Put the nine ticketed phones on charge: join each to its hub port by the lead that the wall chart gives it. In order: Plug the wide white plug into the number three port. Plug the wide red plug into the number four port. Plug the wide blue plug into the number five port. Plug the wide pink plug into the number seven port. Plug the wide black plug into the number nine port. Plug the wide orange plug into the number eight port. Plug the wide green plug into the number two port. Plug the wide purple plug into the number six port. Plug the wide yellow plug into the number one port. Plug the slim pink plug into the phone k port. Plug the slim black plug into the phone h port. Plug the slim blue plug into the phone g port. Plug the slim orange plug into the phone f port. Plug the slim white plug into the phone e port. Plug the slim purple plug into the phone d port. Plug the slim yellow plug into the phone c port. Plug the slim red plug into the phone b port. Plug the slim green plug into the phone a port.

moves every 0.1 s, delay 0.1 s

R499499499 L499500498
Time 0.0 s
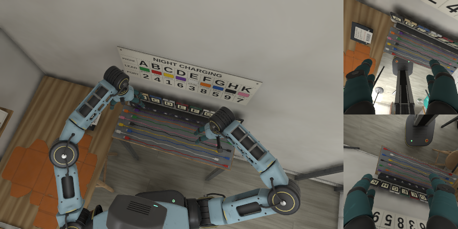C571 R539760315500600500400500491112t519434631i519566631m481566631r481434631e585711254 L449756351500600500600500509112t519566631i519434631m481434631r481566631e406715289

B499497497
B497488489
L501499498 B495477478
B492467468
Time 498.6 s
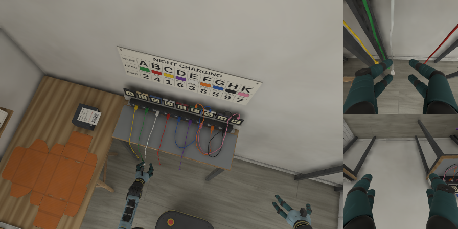C571 R625793247516582555404500528112t519434631i519566631m481566631r481434631e644802172 L456916306520563575597500475032t519524631i519476631m481475631r481524631e432852196

L494512495495501501500t500498500i500502500m500502500r500498500e490496508
L496507497t500494499i500511497m500510498r500489497e495497504
Lt500502501i500497501m500498501r500503501e497499502
hold
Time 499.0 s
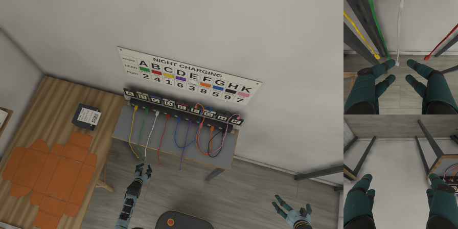C571 R625793247516582555404500528112t519434631i519566631m481566631r481434631e644802172 L453922304520569570596500473021t519519630i519482630m481481630r481518630e428851198

hold
hold
hold
hold
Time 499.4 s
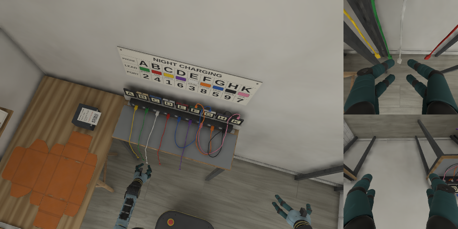C571 R625793247516582555404500528112t519434631i519566631m481566631r481434631e644802172 L453922304520569570596500473025t519521631i519480631m481480631r481520631e428851199

hold
hold
hold
hold
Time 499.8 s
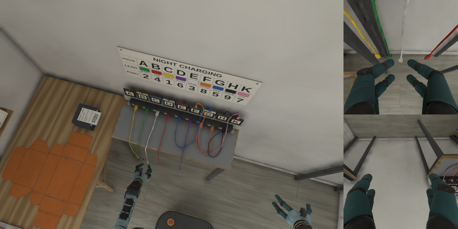C571 R625793247516582555404500528112t519434631i519566631m481566631r481434631e644802172 L453922304520569570596500473026t519521631i519479631m481479631r481521631e428851199

hold
hold
hold
hold
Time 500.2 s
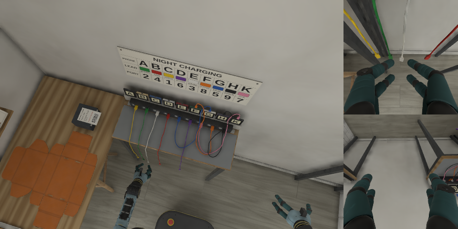C571 R625793247516582555404500528112t519434631i519566631m481566631r481434631e644802172 L453922304520569570596500473026t519521631i519479631m481479631r481521631e428851199

hold
hold
hold
hold
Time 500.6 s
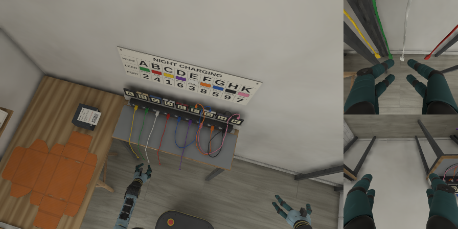C571 R625793247516582555404500528112t519434631i519566631m481566631r481434631e644802172 L453922304520569570596500473026t519521631i519479631m481479631r481521631e428851199

hold
hold
hold
hold
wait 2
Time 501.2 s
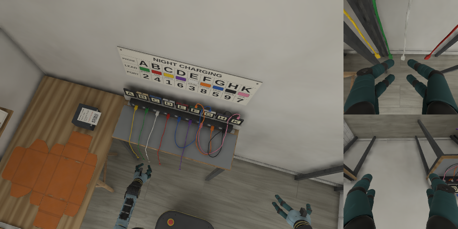C571 R625793247516582555404500528112t519434631i519566631m481566631r481434631e644802172 L453922304520569570596500473026t519521631i519479631m481479631r481521631e428851199

hold
L500501500500503500500
L500503502500506500500
L501506505500512500500
L501508508500516500500
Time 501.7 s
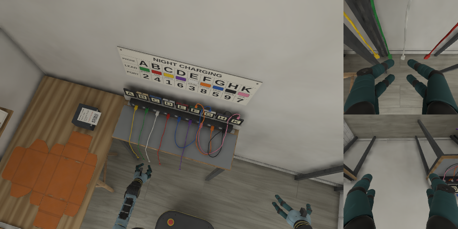C571 R625793247516582555404500528112t519434631i519566631m481566631r481434631e644802172 L453923304521569569596500470026t519521631i519479631m481479631r481521631e426850200

L501510509501519500500
L501511508501520500500
L498510507500517501500
L488507505500512503500
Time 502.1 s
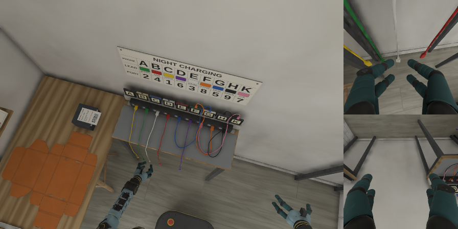C571 R625793247516582555404500528112t519434631i519566631m481566631r481434631e644802172 L457926307535568564588499452026t519521631i519479631m481479631r481521631e415842215

L481503502
L484500500e493475530
L492499499499502501500e497486517
Le499493509
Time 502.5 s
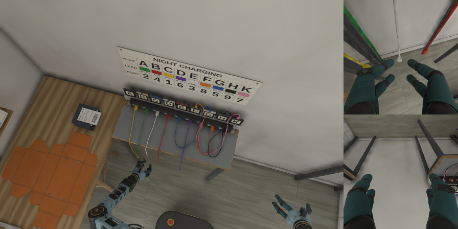C571 R625793247516582555404500528112t519434631i519566631m481566631r481434631e644802172 L454928308540569561583502444026t519521631i519479631m481479631r481521631e409831232

hold
hold
hold
L501501501501500500500
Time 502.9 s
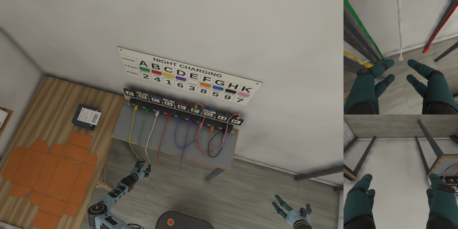C571 R625793247516582555404500528112t519434631i519566631m481566631r481434631e644802172 L453928308540569560582502443026t519521631i519479631m481479631r481521631e409829234

L502504504502500499500
L505509507503501498500
L507512510504502497500
L508513511505503497500
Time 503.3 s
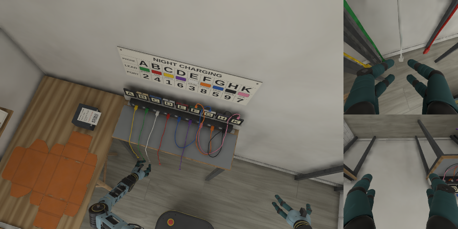C571 R625793247516582555404500528112t519434631i519566631m481566631r481434631e644802172 L453929309541568561582502443026t519521631i519479631m481479631r481521631e410830236

L507511511
L505508507503502499500
L503505504
hold
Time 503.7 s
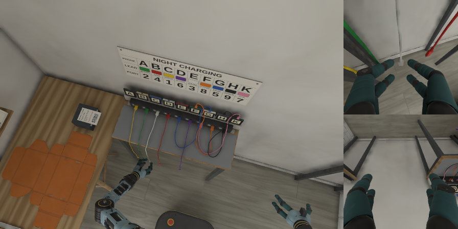C571 R625793247516582555404500528112t519434631i519566631m481566631r481434631e644802172 L456933313545564562580502440026t519521631i519479631m481479631r481521631e416833240

hold
hold
hold
Lt500496500i500505500m500504500r500496500
hold
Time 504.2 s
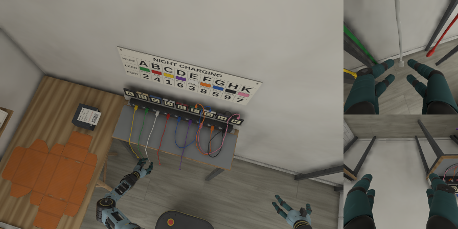C571 R625793247516582555404500528112t519434631i519566631m481566631r481434631e644802172 L456934313545564563580503440026t519521631i519479631m481479631r481521631e417834241

Lt500496500m500504500r500496500
Lt500496500i500505500m500504500r500496500
Lt500496500i500505500m500504500r500496500
Lt500496500m500504500r500496500
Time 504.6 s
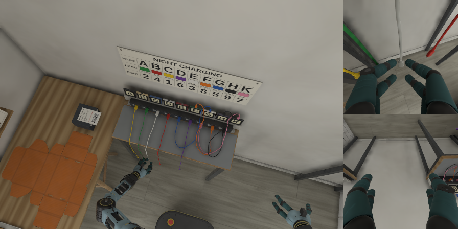C571 R625793247516582555404500528112t519434631i519566631m481566631r481434631e644802172 L456934313545564563580503440017t519517631i519484631m481483631r481517631e417834241

Lt500496500i500505500m500504500r500496500
Lt500496500i500505500m500504500r500496500
Lt500501500i500500499m500504500r500496500
Li500500499m500504500r500496500
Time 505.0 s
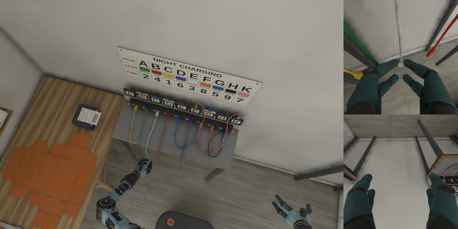C571 R625793247516582555404500528112t519434631i519566631m481566631r481434631e644802172 L456934313545564563580503440009t519513631i519488632m481488631r481512631e417834241

Lm500504500r500496500
Lm500504500r500496500
Lt500499500i500501500m500501500r500499500
Lt500490496i500515494m500513493r500487493
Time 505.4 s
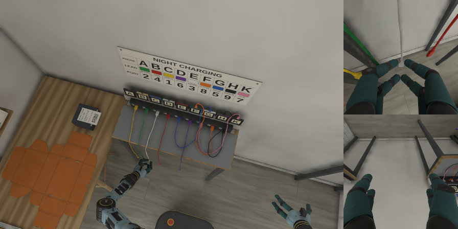C571 R625793247516582555404500528112t519434631i519566631m481566631r481434631e644802172 L456934313545564563580503440011t519515631i519487631m481492631r481508631e417834241

Lt500481491i500528485m500525484r500475484
Lt500476486i500535477m500532476r500468476
Lt500477488m500531478r500469478
Lm500530478r500470478
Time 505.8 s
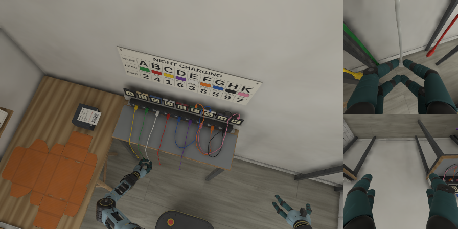C571 R625793247516582555404500528112t519434631i519566631m481566631r481434631e644802172 L456934313545564563580503440006t519511629i519490630m481495629r481505629e417834241

Lt500479489
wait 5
Lt500489495i500519491m500516491r500484491
Lt499500500i500501500m500499500r500499500
Lt500502500i500498500m500498500r500502500
Lt500503500i500497500m500497500r500503500
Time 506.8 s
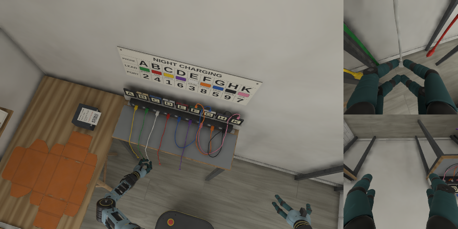C571 R625793247516582555404500528112t519434631i519566631m481566631r481434631e644802172 L456934313545564563580503440007t519512630i519489631m481494629r481505629e417834241

hold
hold
Li500498500m500497500r500504500
Lt500500501m500494501r500506501
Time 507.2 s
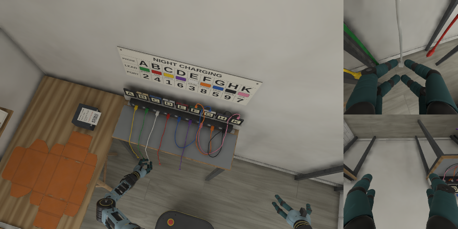C571 R625793247516582555404500528112t519434631i519566631m481566631r481434631e644802172 L456934313545564563580503440012t519515630i519486631m481492629r481508629e417834241

Lt500501501i500498500m500493501r500507501
hold
Li500499500m500496501r500504501
Li500499500
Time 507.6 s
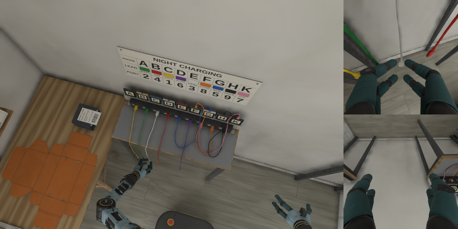C571 R625793247516582555404500528112t519434631i519566631m481566631r481434631e644802172 L456934313545564563580503440015t519515630i519484631m481486630r481514630e417834241

hold
L500501500t500501500
L500502500
L501503500
hold
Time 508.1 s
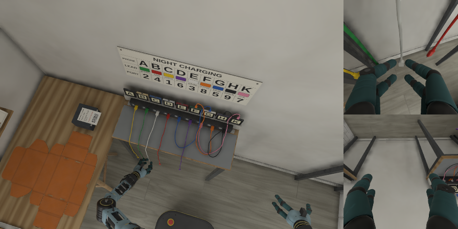C571 R625793247516582555404500528112t519434631i519566631m481566631r481434631e644802172 L456934314545564563580503440017t519516631i519484631m481484631r481516631e417834241

hold
hold
hold
Lt500496500i500505500m500505500r500495500
hold
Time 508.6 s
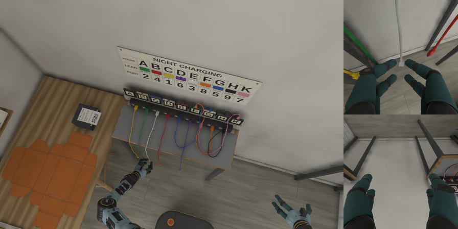C571 R625793247516582555404500528112t519434631i519566631m481566631r481434631e644802172 L457935314545564563580503440017t519517631i519484631m481484631r481516631e417835241

hold
Lt500496500i500505500m500505500r500495500
Lt500501500i500500499m500505500r500495500
Li500499500
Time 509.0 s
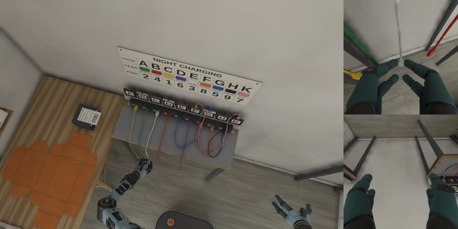C571 R625793247516582555404500528112t519434631i519566631m481566631r481434631e644802172 L457935314545564563580503440010t519513631i519487631m481489631r481511631e417835241

Li500500499m500505500r500495500
Lt500496499i500507498m500505498r500495498
Lt500486495i500521491m500518490r500482490
Lt500478489i500532481m500529480r500471480
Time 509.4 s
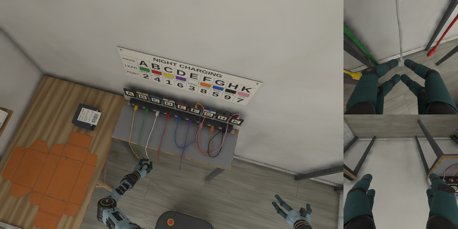C571 R625793247516582555404500528112t519434631i519566631m481566631r481434631e644802172 L457935314545564563580503440012t519514631i519487631m481493631r481507631e417835241

Lt500477487i500534477m500532476r500468476
Lt500477487i500534477
Lt500478488
hold
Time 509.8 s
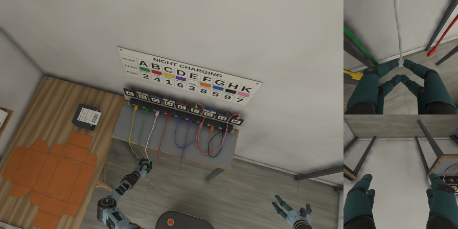C571 R625793247516582555404500528112t519434631i519566631m481566631r481434631e644802172 L457935314545564563580503440005t519511630i519490630m481495630r481505630e417835241

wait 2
L500499497499498500500
L501499493498497501500
L502498490497495501500
L505498488497494501500
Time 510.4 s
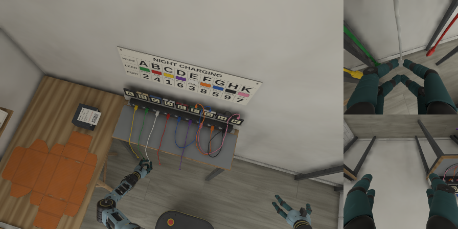C571 R625793247516582555404500528112t519434631i519566631m481566631r481434631e644802172 L457935313543565563581502442005t519511630i519490630m481495630r481505630e417835240

L513497488496494501500
L511496486496494501500
L506494483495493501500
L496493479494490503500e534541418
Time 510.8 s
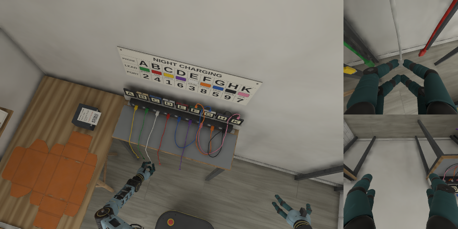C571 R625793247516582555404500528112t519434631i519566631m481566631r481434631e644802172 L462934309539568562585500447005t519511630i519490630m481495630r481505630e416840230

L490492477493488505500e539534427
L493492473491489507500
L503489470488492508500
L514484470486497509500
